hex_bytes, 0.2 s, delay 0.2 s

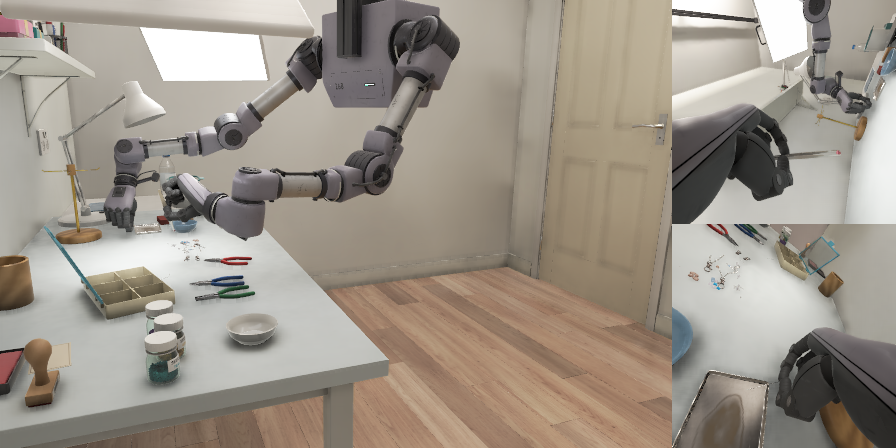R -612 357 1439, -1 100 6, 6 6 -100, 0, tips 16 42 108, 21 49 109, 5 44 65, -12 41 58, -27 39 53. L -375 210 1068, -93 36 12, 20 74 -64, 0, tips 15 -39 108, 21 -53 109, 5 -44 66, -12 -41 58, -27 -39 53. Base. Camera 1108, 0 23 97, 100 0 0

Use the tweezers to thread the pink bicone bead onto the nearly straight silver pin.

81384B7C6800800800FFF800800800800800800800800800800800800800800800800800800800800800FFF800800800800800800800800800800800800800800800800800800
